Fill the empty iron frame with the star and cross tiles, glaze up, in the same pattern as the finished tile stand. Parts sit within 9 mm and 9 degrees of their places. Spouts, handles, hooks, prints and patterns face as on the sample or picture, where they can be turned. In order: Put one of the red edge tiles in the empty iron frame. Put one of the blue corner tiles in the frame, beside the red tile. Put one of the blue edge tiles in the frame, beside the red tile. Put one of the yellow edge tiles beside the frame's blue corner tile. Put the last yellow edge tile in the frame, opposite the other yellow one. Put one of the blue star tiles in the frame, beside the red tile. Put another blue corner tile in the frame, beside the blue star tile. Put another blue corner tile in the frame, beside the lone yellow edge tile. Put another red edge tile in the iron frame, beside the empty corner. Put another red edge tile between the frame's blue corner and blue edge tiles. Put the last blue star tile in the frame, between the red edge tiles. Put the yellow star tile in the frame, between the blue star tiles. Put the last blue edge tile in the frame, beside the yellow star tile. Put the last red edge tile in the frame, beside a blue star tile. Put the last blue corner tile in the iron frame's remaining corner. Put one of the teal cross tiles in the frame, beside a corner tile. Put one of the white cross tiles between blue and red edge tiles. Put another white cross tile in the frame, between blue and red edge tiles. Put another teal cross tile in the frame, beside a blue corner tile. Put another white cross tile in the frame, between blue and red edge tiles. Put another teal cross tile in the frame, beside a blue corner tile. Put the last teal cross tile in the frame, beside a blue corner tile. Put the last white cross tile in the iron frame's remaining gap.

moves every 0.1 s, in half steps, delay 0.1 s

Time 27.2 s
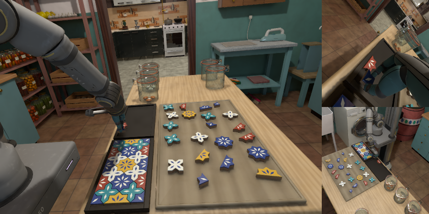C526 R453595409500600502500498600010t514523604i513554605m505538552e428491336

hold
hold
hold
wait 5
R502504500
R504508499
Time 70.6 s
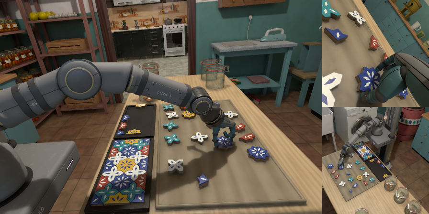C526 R547602386502600501594498534033t512507605i512569606m506537562e451528356

Rt501512499i501491499m500500497
hold
R500490498t500512499i500489499m500500497
R500480498
R500466498i501488499m500500497
R494458501500498500500
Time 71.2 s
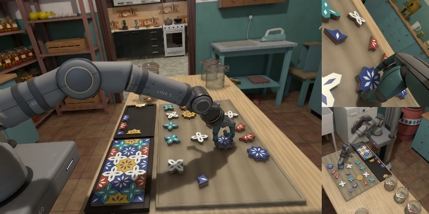C526 R547601386502600501594498534030t513510605i512569605m506537558e451527356

R468458515500490500500
R436464527500482500500m500500498e464428505
R406476542500474500500e455414499
R389484547500470500500e453418491
R382492553500468502500m500501498
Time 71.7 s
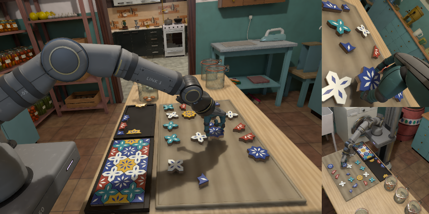C526 R537593391502600501590498543030t512510605i513569605m506537555e445514356

R380496553500466502500
R380498553500466502500
R382498551500466502500
R382500551500466502500
R382500553500466500500
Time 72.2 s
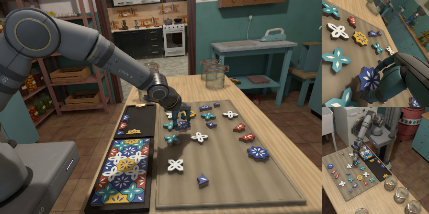C526 R510592403502600501576498565031t512510605i513568605m506538553e436500351

R382502553500466500500
R384504552500466502500
R386506550500466502500
R390508549500468502500
R401508545500472500500
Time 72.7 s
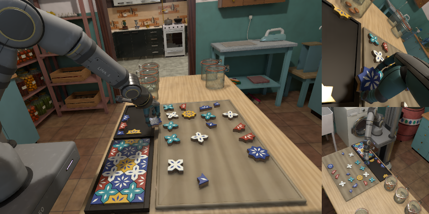C526 R483593416501600501556498583031t512510605i513568605m506538553e431495348

R418510537500478502500
R442512524500484502500
R464512514500490502500
R483506506500494500500
R494502501
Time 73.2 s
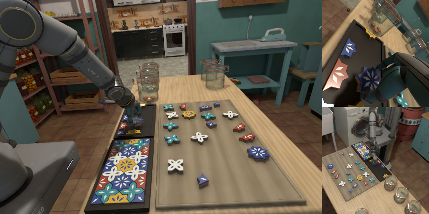C526 R465596424501600502541498591031t512510605i513568605m506538553e429494350

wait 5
R502498498
hold
R502498498
hold
hold
R502502498
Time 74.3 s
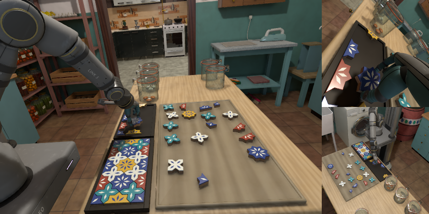C526 R465597424501600501540498592031t512510605i513568605m506538553e430494350

R500506498500502500500
R500514498t502512499
R500518498
R502520498
R502516498
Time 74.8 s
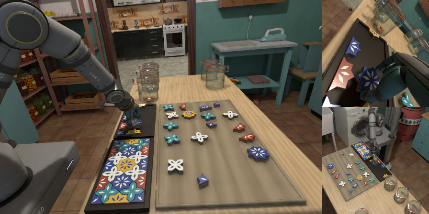C526 R464600424501600501541499591031t513510605i513568605m506538553e431496350

hold
R500502498
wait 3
Rt500509499i501491499
Rt500503500i500497500
Rt500499500i500501500
Rt500499500i500501500
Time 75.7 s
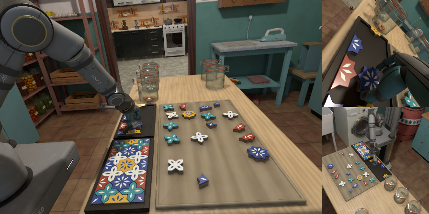C526 R464601424501600501541498591032t513509605i513569605m506538553e433497351

Rt500498500i500502500
Rt500498500i500502500
Rt500497500i500503500
Rm500499503
Rm500500505
R500492498m500500505
R500484498m500500505
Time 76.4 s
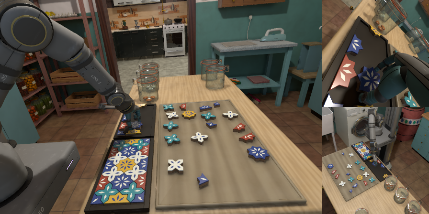C526 R464601424501600501541498591038t513505605i513573605m506537556e433497351

R502470500m500499504
R502462500m500499504
R502456498
R500458498
R500466498
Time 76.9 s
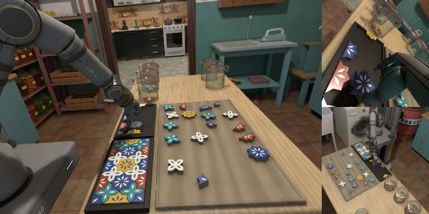C526 R465594424501600501541498591038t513504605i513573605m506536562e428493350

R500478500
R502488498
hold
hold
hold
B500501500
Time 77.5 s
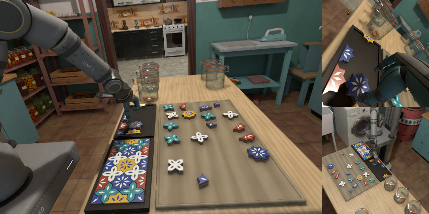C526 R464590424501600501541498591038t513504605i513573605m506536562e425491349

B500508500
B500522500
B500538500
B500550500
B500557500
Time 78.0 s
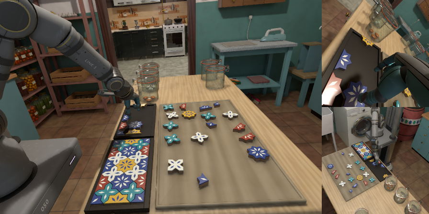C526 R465590432501600502541498591038t513504605i513573605m506536562e425491357

B500558501
B500554501
B500544500
B500531500
B500515500
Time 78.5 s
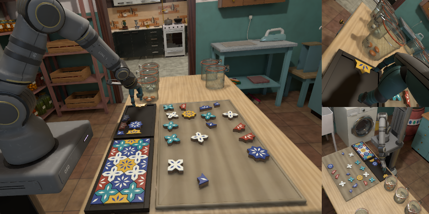C526 R465590462501600501541499591038t513504605i513573605m506536562e425491388

hold
hold
hold
hold
hold
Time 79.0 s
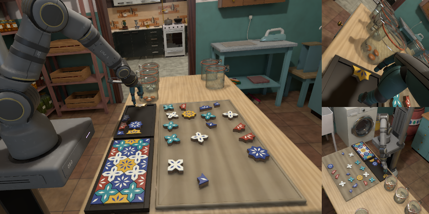C526 R465590464501600501541498591038t513504605i513573605m506536562e426491389

hold
R511494492500504500500t499501500i500499500
R523488483500508500500t499507500i500493500
R548486468500514500500t500511500i500489500
R572490455500520500500t500511500i500489500
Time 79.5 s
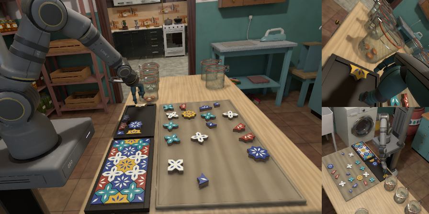C526 R469589461501600501545499589029t513510605i513567606m506536562e425490388

R590494443500526500500t500509500i500495500
R601496436502530500500t500502500i500496500
R606498431502532500500t500503500i500498500
R608500431500534500500t500502499i500494499m500500499
R608504431500534500500t500502500i500499500m499500500
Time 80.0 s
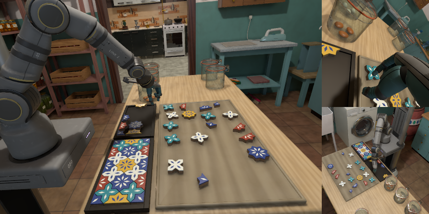C526 R492588447501600502564498577017t513518605i513559605m506536562e430493385

R606504431500532498500i500501500
R608506429500532498500
R608508431500532498500
R607510433500532498500
R607510433500532498500
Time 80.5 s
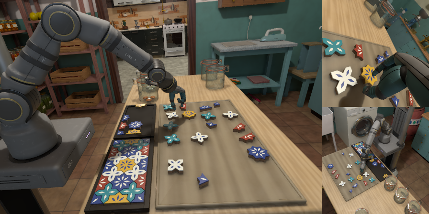C526 R514590433501600501580498559016t513519605i513560605m505536562e436497386

R605512434500532498500
R601514434502532500500
R588516443502528500500
R572518453500522498500
R549518470500514498500
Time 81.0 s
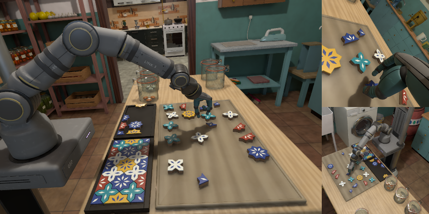C526 R539593418502600501593498537016t513519605i513560605m505536562e446511389

R529516480500510498500
R514510491
hold
hold
R500498498
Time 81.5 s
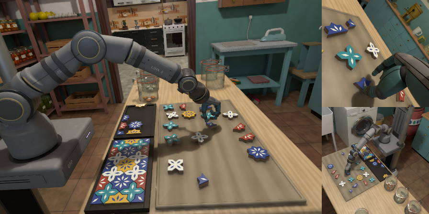C526 R542596415502600501594497533016t513519605i513560605m505536562e449515389

hold
R500500498
R500506500
R500514500
R500522498
R500526498
R500522498
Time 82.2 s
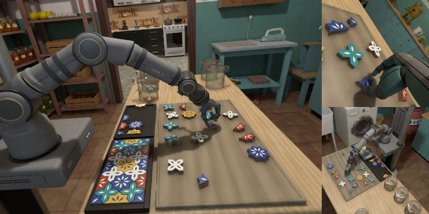C526 R542599415502600501594497533016t513519605i513560605m505536562e449516389

R500516500
hold
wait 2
Rt500503500i500497500
Rt500506500i500495500
Ri500495500
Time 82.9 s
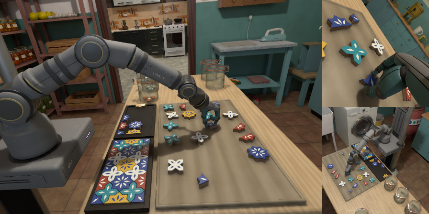C526 R542602415502600501594497533014t513520605i513559605m505536562e450518389

Rt500505500i500495500
Rt500501499i500498499
Rt500505498i500494498m500500499
Rt500509497i501491497m501500497
Rt501511497i502490497
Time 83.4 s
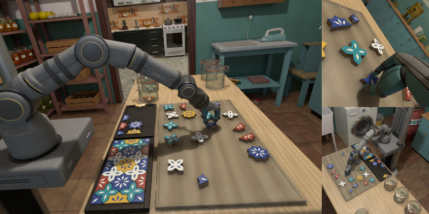C526 R542602415503600501594497533010t513523604i513555605m505536562e450518389

R500498498m500500497
R500490498i501490498m500500497
R500480498
R500468498m500500497
R496460499500498500500
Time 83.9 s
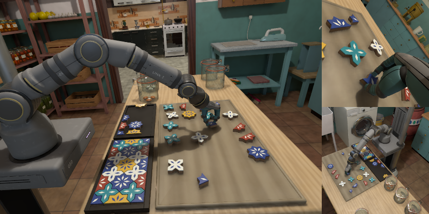C526 R543600415503600501594497533009t513524604i513555605m505536557e450517389

R477460497500488500500
R454468495500476500500m500500498
R435478491500464500500
R425486491500458502500
R419492492500456502500m500501499
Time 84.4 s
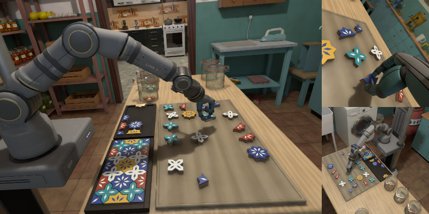C526 R536593415503600501589497545009t513524604i513555605m505536554e446508383

R417494495500456502500e477468435
R417496495500456500500e475474440
R419498492500456500500e476480442
R418500490500454502500e478484443
R419502492502454502500e479488449
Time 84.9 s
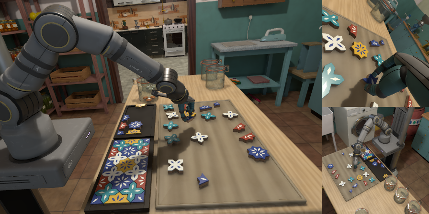C526 R517592413503600501569497573009t513524604i513555605m505537553e440501368

R419504492502456502500e479490455
R419504492500456502500e479492459
R419504492500456502500e481492465
R419506492500456502500
R419508492500456502500
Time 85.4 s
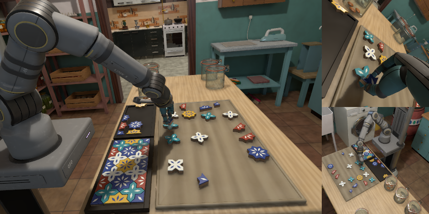C526 R498592412502600502539498592009t513524604i513555605m505537553e435498358

R423508493500458502500
R433510493500464502500
R446510495500470500500
R460512496500478500500
R473512497500484500500
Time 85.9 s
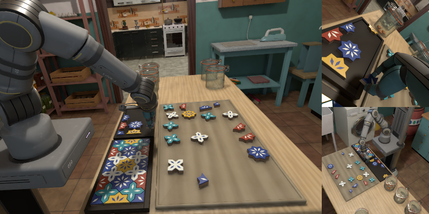C526 R480595410501600503507497600009t513524604i513555605m505537553e431497352

hold
hold
R500500498500500502500
hold
hold
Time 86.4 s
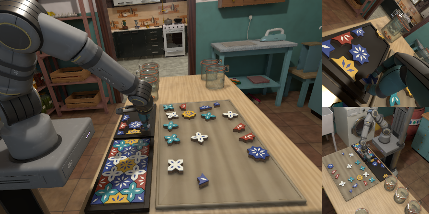C526 R478596410500600503502497600009t513524604i513555605m505537553e431497352

R500504500
R498508500500502500500
R498516500
R500518498
R502518498
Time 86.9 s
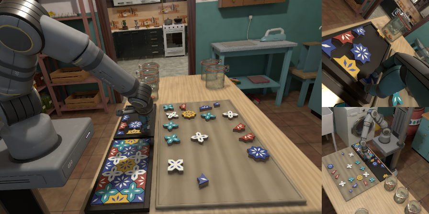C526 R477598410500600503503497600009t513524604i513555605m505537553e432498351

R502512498
R504506497
R503502495
R504500497
hold
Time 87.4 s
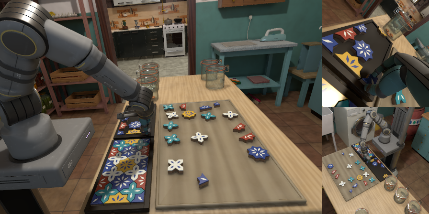C526 R478600410500600503503497600009t513524604i513555605m505537553e434500351

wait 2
Rt501505499i501495499
Rt499500500i500499500
Rt500499500i500501500
Rt500498500i500502500
Rt500498500i500502500
Rt500498500i500503500
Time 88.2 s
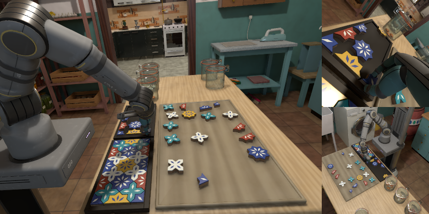C526 R478600410500600503503497600012t513522604i513557606m505537553e434500351

Rt500498500i500503500m500500502
Rt500498500m500500505
Rm500500505
Rm500500505
R500496498m500499504
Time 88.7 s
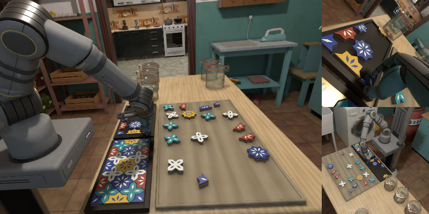C526 R478600410500600503503497600016t512520604i513560606m505537557e434500351

R500488498t500499500m500500502
R500478498m500500502
R500466500
R508462488500506498500
R522464467499518496500
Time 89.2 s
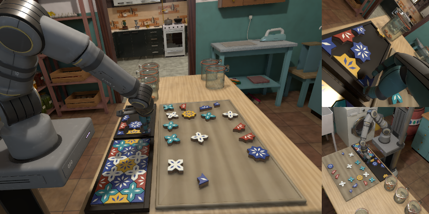C526 R478597410500600503502497600017t512519604i513560606m505537562e432498351

R537472443499530496500
R547480429499538494500
R551486422498542492500
R553492422498544492500
R553496420498544492500
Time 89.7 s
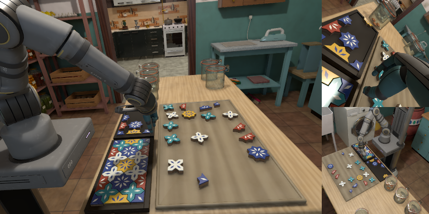C526 R486591398505600501525498597017t512519604i513560606m505537562e425494349

R553498422496544493500
R553498422496544493500
R553500422496544493500
R553502422495544495500
R553504422495544495500
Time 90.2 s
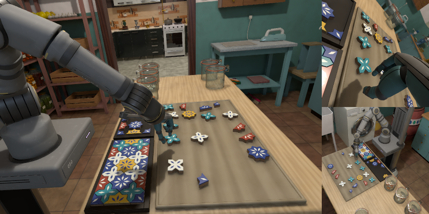C526 R498590379510599497557497582017t512519604i513560606m505537562e422494346

R554502424495544495500
R553504422494544493500
R554508424493544495500
R552510424493542495500
R549512431493540495500
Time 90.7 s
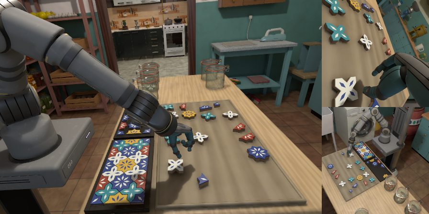C526 R512592359511599488584497554017t512519604i513560606m505537562e427496347

R542512438493534495500
R534514454495526497500
R522516469496518499500
R512514481
R505508493498504500500
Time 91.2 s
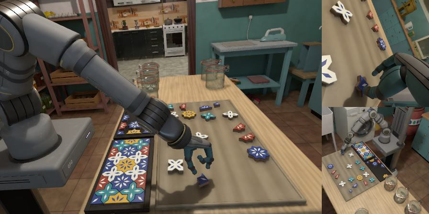C526 R520595347510598482594497535017t512519604i513560606m505537562e432499349

hold
hold
hold
R500502498500498500500
R500504498500496500500
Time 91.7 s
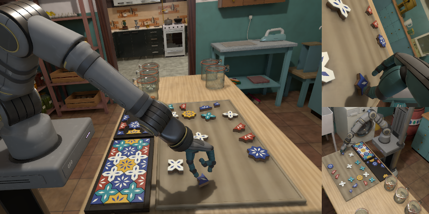C526 R520596347509598481594498533017t512519604i513560606m505537562e433499350

R500512498500492500500
R498518498500490500500
R498524498500492500500
R500522500
R500518500
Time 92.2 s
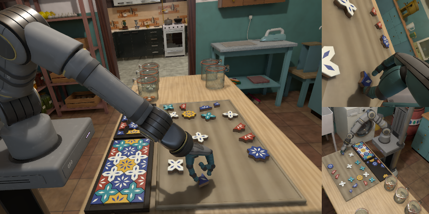C526 R520599346510598481592498539017t512519604i513560606m505537562e433502346

R500512500
hold
R500504500
hold
hold
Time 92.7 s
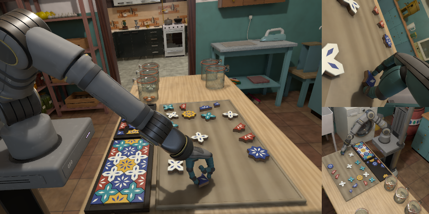C526 R520602346510598481592498539017t512519604i513560606m505537562e434503344

hold
Rt501502500i500496499
Rt500505500i500493499
hold
Rt500504500i500496500
Rt500501500i500499500
Rt501505499i501496499m500500499
Rt501509497i501492497m500500497
